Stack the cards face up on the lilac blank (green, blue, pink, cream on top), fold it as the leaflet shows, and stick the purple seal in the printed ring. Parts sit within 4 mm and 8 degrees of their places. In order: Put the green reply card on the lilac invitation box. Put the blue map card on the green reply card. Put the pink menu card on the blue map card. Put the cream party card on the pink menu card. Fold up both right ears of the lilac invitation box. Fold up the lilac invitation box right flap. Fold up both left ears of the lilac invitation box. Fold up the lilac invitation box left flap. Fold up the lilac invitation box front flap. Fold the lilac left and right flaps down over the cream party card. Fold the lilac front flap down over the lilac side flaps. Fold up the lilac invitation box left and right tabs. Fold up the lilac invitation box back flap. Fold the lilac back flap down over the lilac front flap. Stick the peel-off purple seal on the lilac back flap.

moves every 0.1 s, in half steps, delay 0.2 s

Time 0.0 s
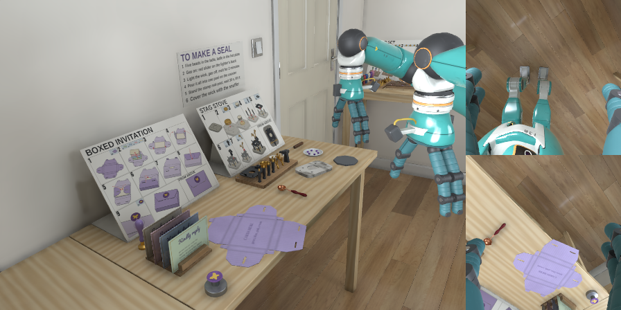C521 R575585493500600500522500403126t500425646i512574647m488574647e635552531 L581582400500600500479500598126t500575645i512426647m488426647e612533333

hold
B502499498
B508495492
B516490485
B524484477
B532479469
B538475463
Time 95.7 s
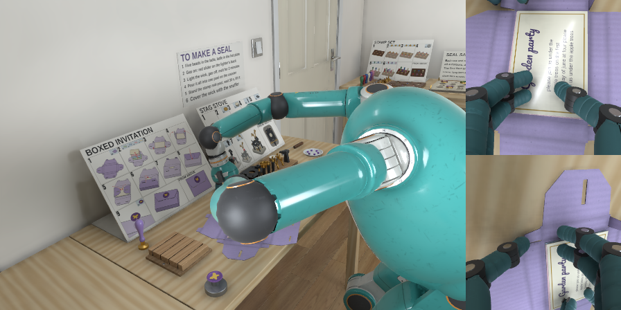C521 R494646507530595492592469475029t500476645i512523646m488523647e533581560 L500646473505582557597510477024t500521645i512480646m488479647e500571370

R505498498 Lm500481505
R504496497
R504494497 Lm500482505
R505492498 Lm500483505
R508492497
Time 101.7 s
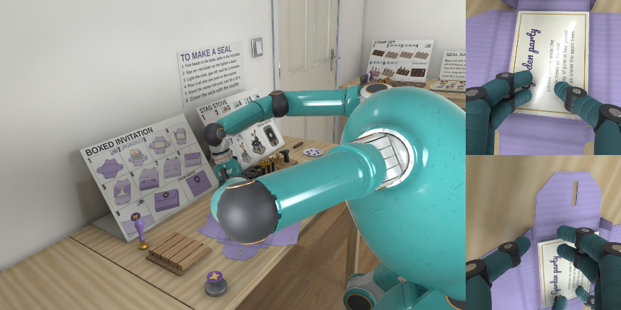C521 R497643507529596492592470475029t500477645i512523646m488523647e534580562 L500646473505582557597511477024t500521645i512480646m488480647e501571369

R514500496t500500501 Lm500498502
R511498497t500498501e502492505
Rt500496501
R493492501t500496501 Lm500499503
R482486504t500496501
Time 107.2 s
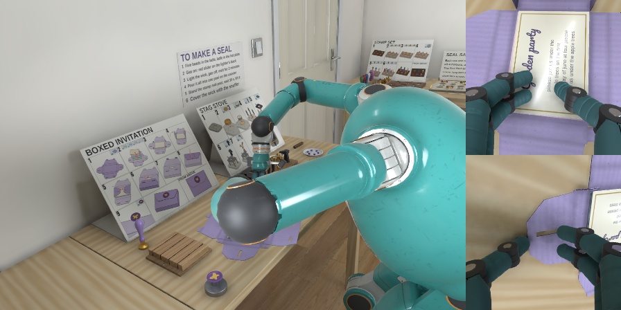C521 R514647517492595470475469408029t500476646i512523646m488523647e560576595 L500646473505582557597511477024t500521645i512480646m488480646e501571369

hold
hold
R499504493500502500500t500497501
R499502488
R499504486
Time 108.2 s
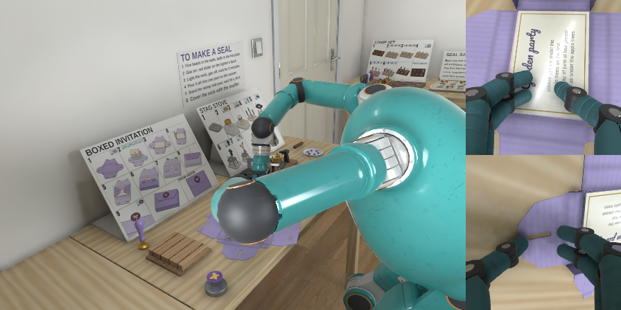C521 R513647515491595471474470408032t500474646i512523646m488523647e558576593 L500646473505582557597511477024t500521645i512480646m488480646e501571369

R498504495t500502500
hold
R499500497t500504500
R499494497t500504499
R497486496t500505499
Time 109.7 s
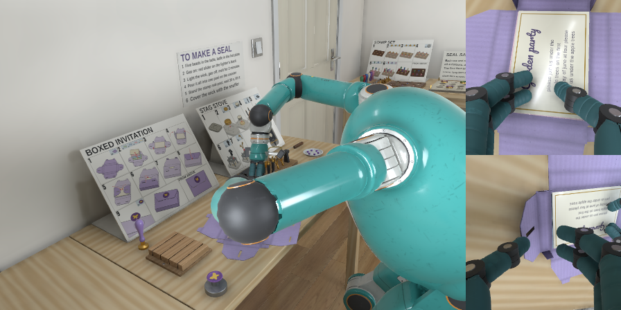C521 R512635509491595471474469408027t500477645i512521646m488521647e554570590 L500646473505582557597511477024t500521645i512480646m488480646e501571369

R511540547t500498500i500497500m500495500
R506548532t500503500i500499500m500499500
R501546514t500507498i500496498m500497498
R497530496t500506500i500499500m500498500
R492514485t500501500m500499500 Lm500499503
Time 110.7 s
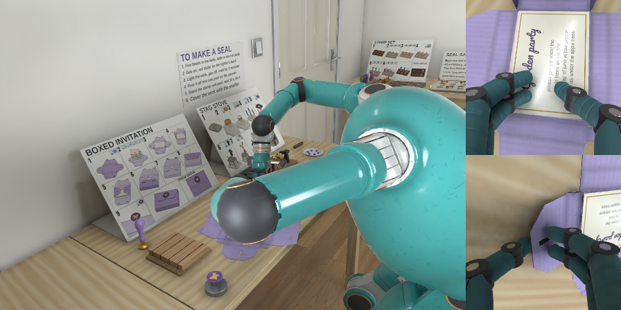C521 R514645515492595470474469408014t500481645i512512646m488512647e559575594 L500646473505582557597511477024t500521645i512480646m488480646e501571370

R488480467508500497500t500505498i500497498m500496498e465478468
R491488475508500497500t500503500i500501500m500500499
R494494486508500497500t500503500m500501501
R497500496505500498500m500502501
R498502499
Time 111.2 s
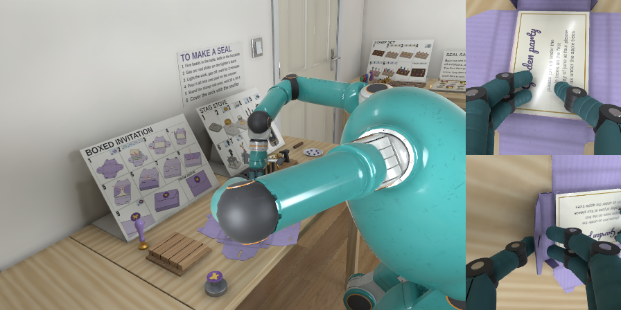C521 R511640507494597478474477406009t500485645i512512646m488511646e550571586 L500646473505582557597511477024t500521645i512480646m488480646e501571369

hold
Ri500496500m500496500 Lm500498503
Ri500495500m500495500
Ri500495500m500495500
Ri500494500m500495500
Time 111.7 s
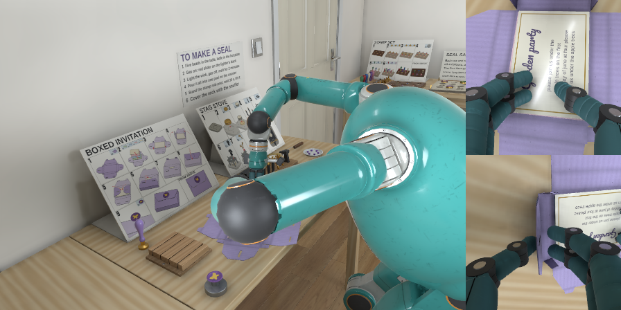C521 R511640507494598480474479406007t500486646i512510647m488510647e548570584 L500646473505582557597511477024t500521645i512480646m488480646e501571369

Rt500502499i500499499m500499499
Rt500506498i500497498m500497498
Rt500510496i500495497m500495497
Rt500512495i500493497m500493497
Ri500493497
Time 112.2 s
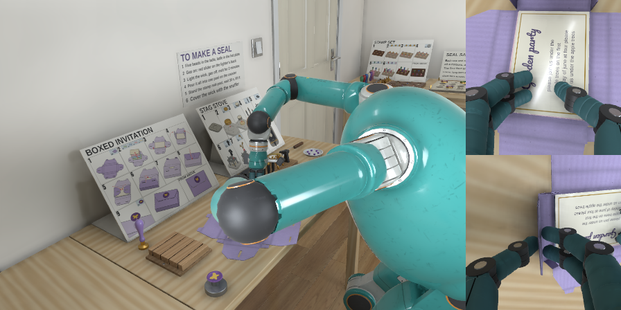C521 R511640507494598480474479406000t500489645i512506646m488506645e548570584 L500646473505582557597511477024t500521645i512480646m488480646e501571369

Ri500493497m500493497
Rt500509496
Ri500493497
hold
R498500499
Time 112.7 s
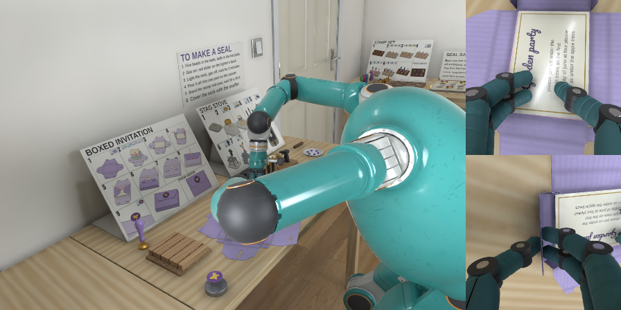C521 R511640507494598480474479406000t500491644i512505645m488505645e548570584 L500646473505582557597511477024t500521645i512480646m488480646e501571369

hold
hold
hold
R496502486509500496500t500512494i500491496m500491496
R493506474517502493500
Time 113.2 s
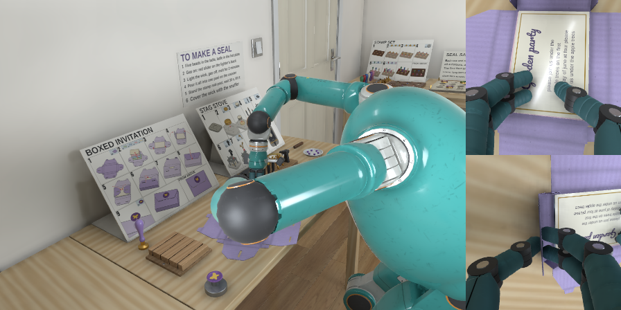C521 R511639507494598480474479406000t500491644i512505645m488505645e548570584 L500646473505582557597511477024t500521645i512480646m488480646e501571369

R493510471520502492500i500491496
R493512474520500492500
R497510485
R499506493505500498500 Lm500497504
R499498493505500498500
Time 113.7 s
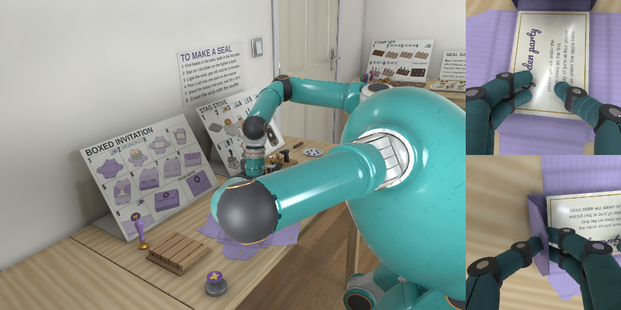C521 R510641502499600495473495404000t500491644i512505645m488505645e540569573 L500646473505582557597510477024t500521645i512480646m488480646e500571370

R498492487505500498500
R498488483506500497500
R497490480508500497500
R496492478508500497500
R494494477508500497500 Lm500497503
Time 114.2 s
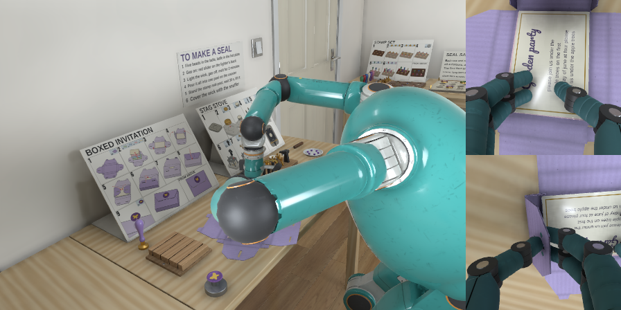C521 R509639500500600501472501404000t500491644i512505646m488505645e537567568 L500646473505582557597511477024t500521645i512480646m488480647e501571369

R495498475508498497500
R495502475506498497500t500511495i500489495m500489495
R498502483504500497500
Rt500508497i500492496m500492496
R502500501t500503499i500497499m500497499 Lm500496503
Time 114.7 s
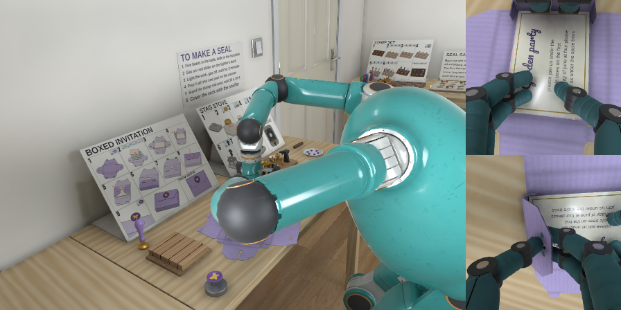C521 R508638495502600508473509404000t500492644i512505646m488505646e533565559 L500646473505582557597511477024t500521645i512480646m488480647e501571369

R503496506t500499500i500501500m500501500 L506528494
R505490512t500498500i500502500m500502500 L503522495
R507482517t500497500i500503500m500503500 L500512496
R506472523t500496500i500504500m500504500e514474521 L500492496
R506466523t500487500i500514500m500514500 L499472497m500497502
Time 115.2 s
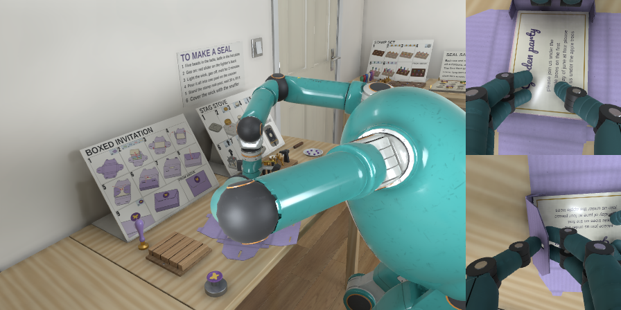C521 R509636497503600509473509404001t500489644i512507646m488507646e533565559 L500646473505582557597510477024t500521645i512480646m488479647e501571369

R504458514t500487501i500514500m500513500 L499450502m500500499
R502454505t500492501m500511500 L502438501m500503498
R500458500 L500428500m500503498
R498468499 L500426500
R500484500501500498500 L500440500m500501499
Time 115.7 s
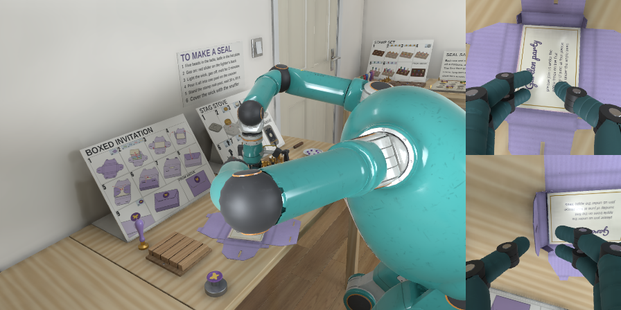C521 R510624500502600508473509404029t500476645i512522646m488522646e537557564 L500632472507583556597507477024t500521645i512480646m488479648e503564368

R500496500 L500456500
L500478500
hold
hold
hold
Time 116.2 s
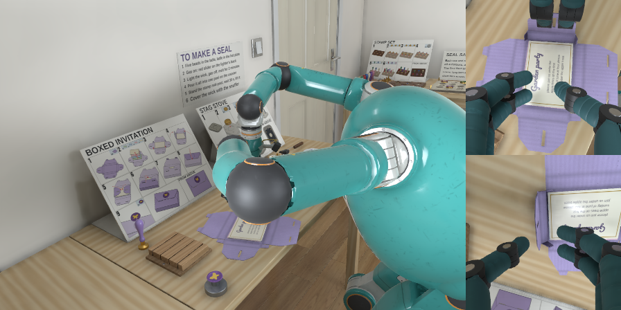C521 R509622500503600509473509404030t500476645i512523646m488523646e537556564 L500622472507583555597507477024t500521645i512480646m488480647e505561366

hold
hold
R502500501 L500502500
hold
hold
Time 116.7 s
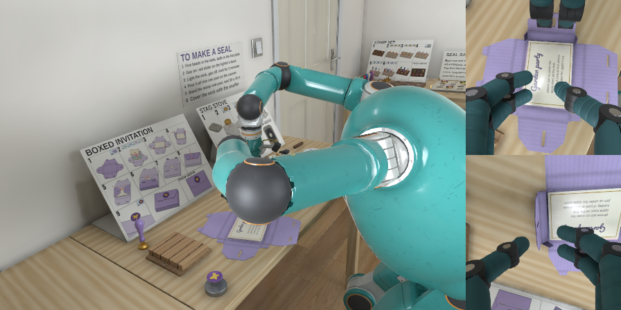C521 R509622500503600509473509404030t500476645i512523646m488523646e537556564 L500622472507583556597507477024t500521645i512480646m488480647e505561366

hold
B499500504
R500502500 B497501515
B495502530
B493503545
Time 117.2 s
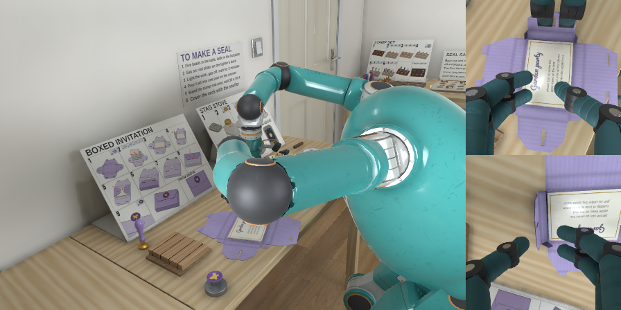C521 R509622500503600509474509404030t500476645i512523646m488523646e537556563 L500622471507583556597507478024t500521645i512480646m488480647e506561366

B491503557
B489504565
B488504569
B488504569
B489503566
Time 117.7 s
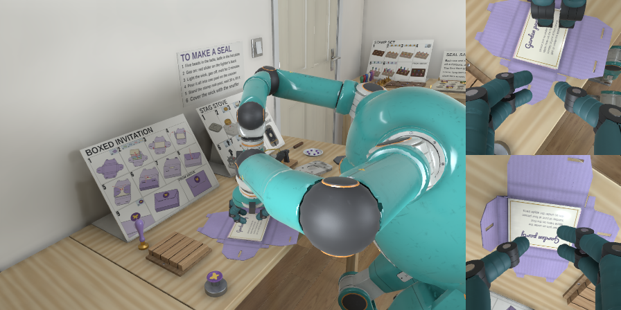C521 R509622476501600509493509401030t500476645i512523646m488523646e524556547 L505622447496583556600507498024t500521645i512480646m488480647e528561347

B491503557
B493502547
B495502533
B497501516
hold
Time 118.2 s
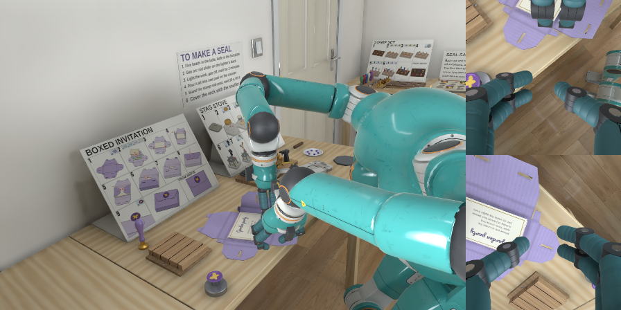C521 R513622452499600509515509402030t500476645i512523646m488523646e512556522 L516622422484583554598507520024t500521645i512480646m488480647e563561329

hold
hold
hold
hold
hold
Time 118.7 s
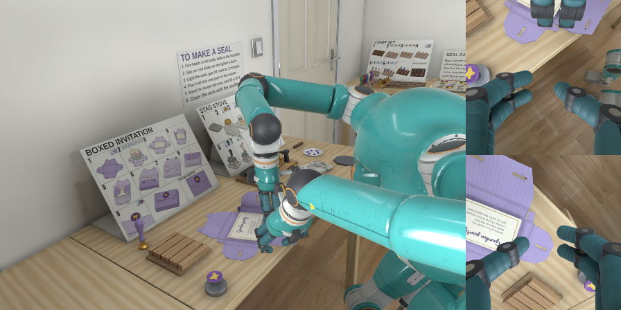C521 R514622450499600509516509402030t500476645i512523646m488523646e512556519 L517622420483583553598507521024t500521645i512480646m488480647e567561327

hold
R500502509502490501500 L483502518493506496500t500503500i500497500m500497500
R501502519502480501500 L468504540485512494500
R499504527503472504500 L454504557478518491500
R499504531503466504500 L446506564473522490500
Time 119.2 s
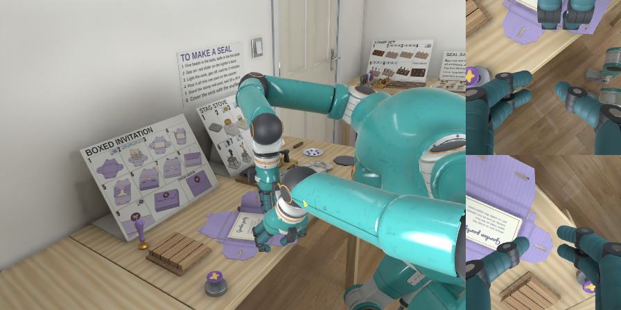C521 R514622451498599510521510403030t500476645i512523646m488523646e512556519 L515623423486585551598506518026t500522645i512479646m488479647e564562328

R500504534503464504500 L443506569472524490500
R500506534503462504500 L443506569472522490500e395502614
R503506533504462505500e506496528 L444506572472522490500e408492628
R503504533504464505500 L445506570472522490500
R501502532503464504500 L443504569472522490500
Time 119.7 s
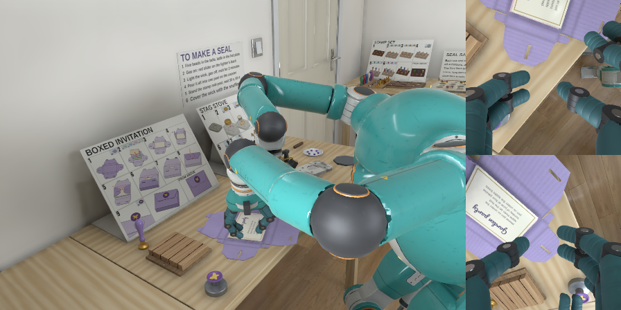C521 R514624460492599511551513415030t500476645i512523646m488523646e512557527 L500625440504596529600497496029t500524645i512477646m488477647e533566352

R500508534504464502500 L443510569472522490500
R500504534505464503500 L446508569473522490500
R502504535504462505500 L450514564475520491500
R502504535503462504500 L461534547480516494500
R500504534503464504500 L473560533486512497500
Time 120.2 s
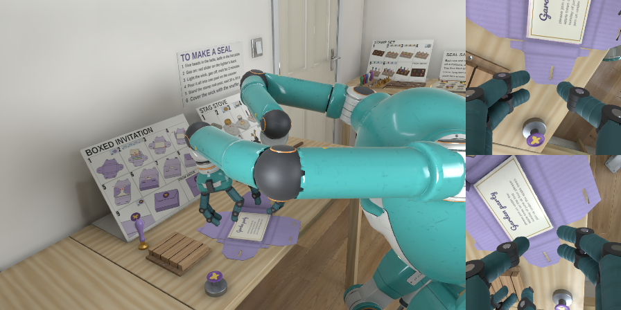C521 R514625470484598510579518441030t500476645i512523646m488523646e514556538 L484627460520598499595481477029t500524645i512477646m488477647e516567399

R499506531504466505500 L484574517
R500514530504466505500e512500533 L493574505
R501540523504474502500e506516523 L498560499499500502500e502526505
R501566516502484501500e498536512 L500544500e503508504
R501574507500492500500 L500528500e502512501
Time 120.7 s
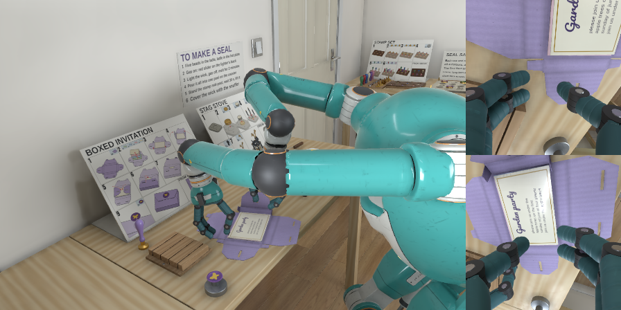C521 R514628478479597507592522467030t500476645i512523646m488523646e516557546 L481643464521597491593477473029t500524645i512477646m488477647e516576412

R501568503 L498518499
R500546500 Li500499501
R500528500 L501508498
R498510499 Li500497502m500497501
R500504500
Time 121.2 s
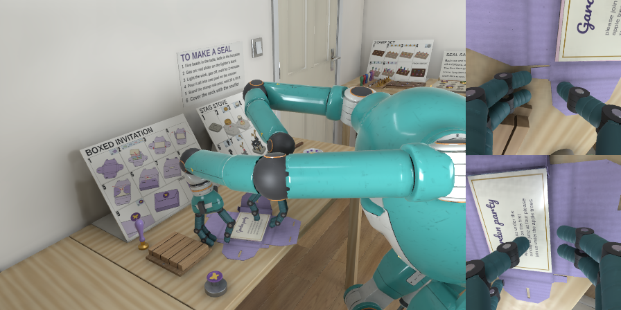C521 R514644480479598506594522473030t500476645i512523646m488523646e515567547 L480648464521597491594478473028t500524645i512479645m488479646e516578413

Li500496502
Li500495502m500496501
hold
Li500494502
R497498501 Lm500496501
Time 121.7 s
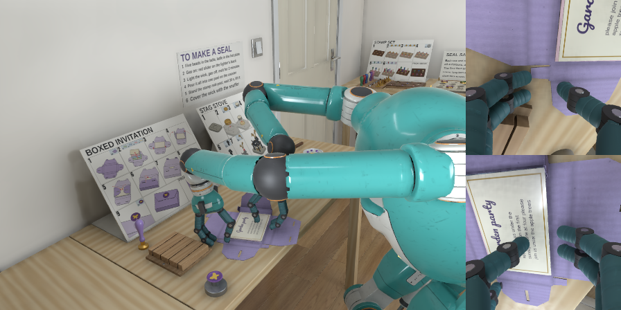C521 R514645480479598506594522472030t500476645i512523646m488523646e515568547 L480648464520598492594478473028t500524645i512479646m488479646e516578413

Li500494503m500495502
Li500493503
hold
hold
R492508503 Li500492502m500495501
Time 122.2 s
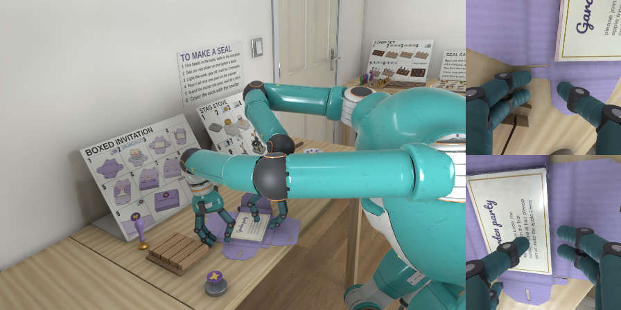C521 R514645480479598506594522472030t500476645i512523646m488523646e515567547 L481648464520598492594478473028t500524645i512479646m488478647e516578413

R487514502
R489514503
R492508503 Li500491502
R492502503 Lm500495501
R492500503 Lm500494501
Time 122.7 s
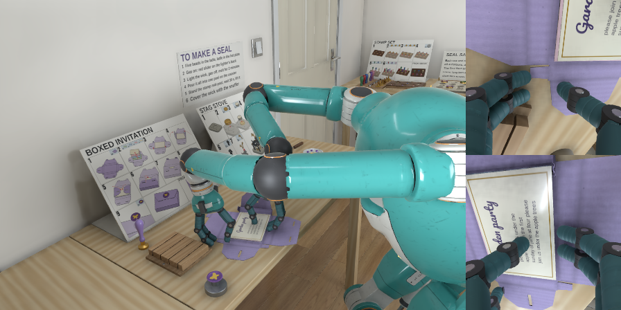C521 R512647480479598506594522472030t500476645i512523646m488523646e515569547 L481648464520598492594478473029t500524645i512479646m488478646e516578413

R493500501 Li500490502
R493500501 Li500490503
hold
hold
R503496499 Li500490503m500495502
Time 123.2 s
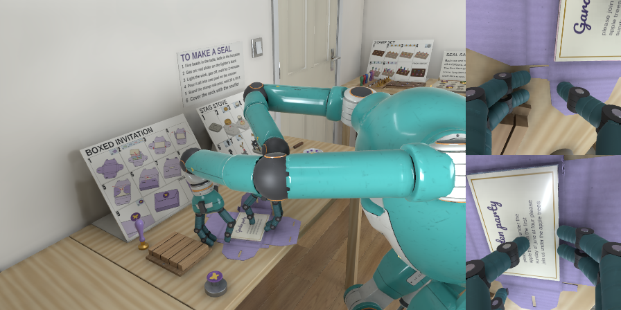C521 R511647481479598506593522472030t500476645i512523646m488523646e515569548 L481648464520598492594478473029t500524645i512478646m488477646e516578413

R505488498t500503500i500497500m500497500 Li500489503
R503474499498500499500i500498500m500498500
R497464505494498499500i500498500
R489472512486498497500t500504499i500497500m500497500 Lm500496501
R484488517480498494500t500509497i500493498m500493498
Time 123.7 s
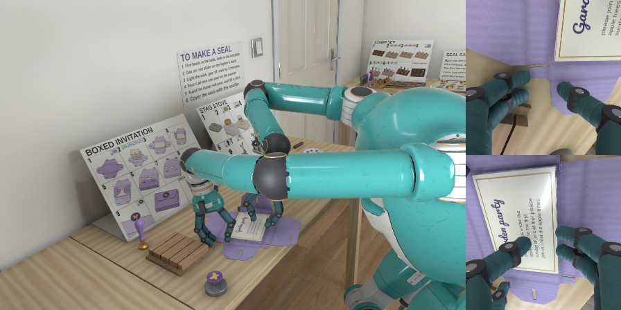C521 R511643480479598505594522472026t500478645i512521646m488521646e516567548 L481648464520598492594478473030t500524645i512478647m488476647e516578413

R480500521475496491500t500501500i500499500m500499500
R476502524469496490500t500497502i500502501 Li500488502
R475502525469496490500t500495502
R475500525469494490500m500502501
R476500524469496490500 Li500488503
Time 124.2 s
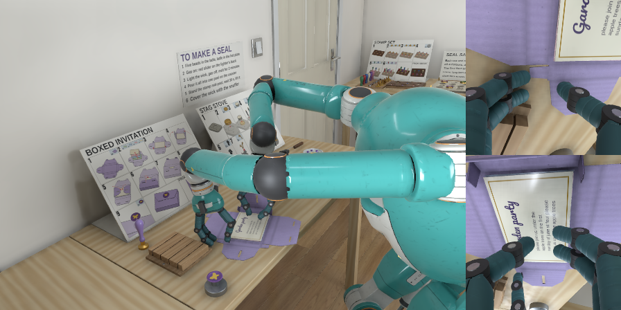C521 R507641485486597483596508472021t500481645i512519646m488519646e525567565 L481648464520598492594478473030t500524645i512478646m488476647e516578413

R476502524471496491500 Lm500497501
R481502519476496494500
R485502515483498498500
R492502507492500498500
Li500488503
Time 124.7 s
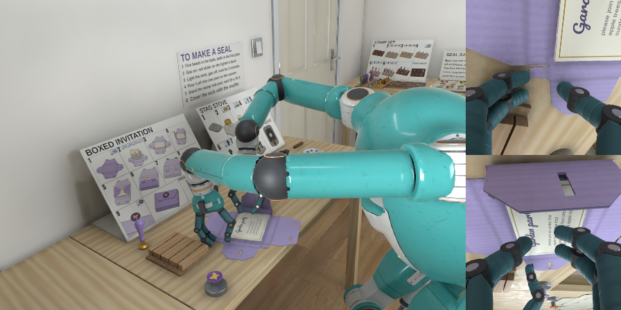C521 R502640490495591458597494475024t500479646i512520647m488520647e537569578 L481648464520598492594478473030t500524645i512477646m488477647e516578413

hold
R499500502500500500500
hold
R500504500
R502522501 Lm500498501
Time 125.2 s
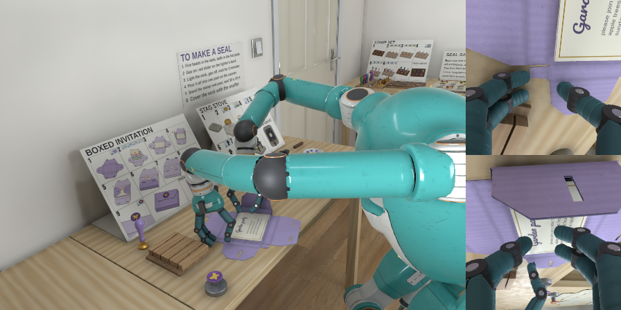C521 R501640490495590456597493475024t500479646i512520647m488520647e538569580 L481648464520598492594478473030t500524645i512477646m488476647e516578413

R504538502
R502534501500498500500e495506497 Li500487503
R503524499e494502494 L501510498
R501518498e499506502 L506506497
R503520499 L512502495
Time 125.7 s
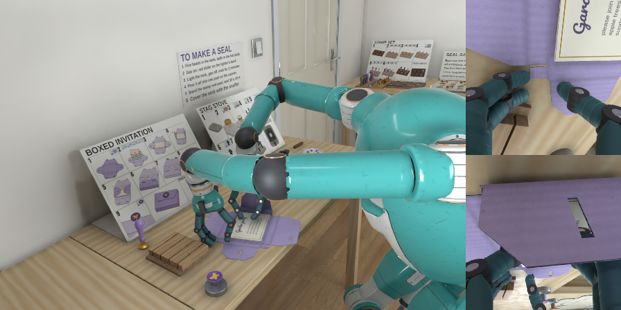C521 R502647490496590456597493476024t500479646i512519646m488520647e537571579 L481648464520598492594478473030t500524645i512477646m488477647e516578413

R500520500 L513504493m500501500
Ri500503503 L512506495i500493502m500502499
L509508496i500497501
Ri500504503 L509510496499500497500i500500501
Ri500504504 L506508497i500503500
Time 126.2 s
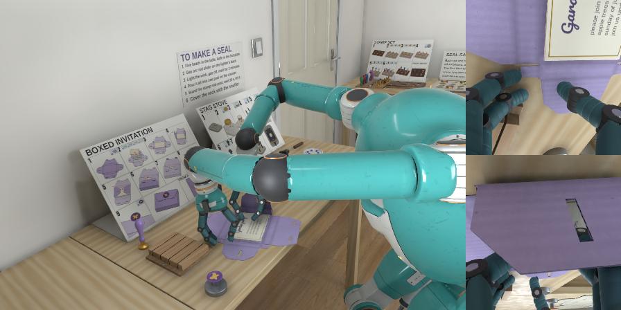C521 R503647490496589456597493476023t500479645i512518645m488520647e537571579 L483646463520598492594479473035t500524645i512467649m488477647e515577409

Li500506500
Ri500505504 Li500508499
Ri500505505 L501504498i500508499
Ri500506505 L501500498i500509499
L501496498i500510498
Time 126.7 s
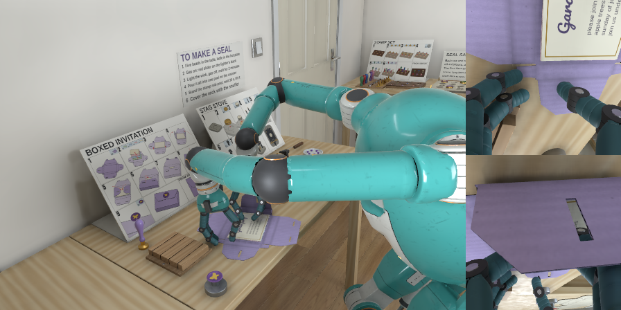C521 R503647490496590456597492477023t500479645i512518645m488520647e537571579 L484647463520598492594479473034t500524645i512469648m488477647e515577408

Ri500507505 L503494499i500511498
L504492497i500513497
Ri500508505 Li500514497
Li500515496
Ri500508504 Li500515496
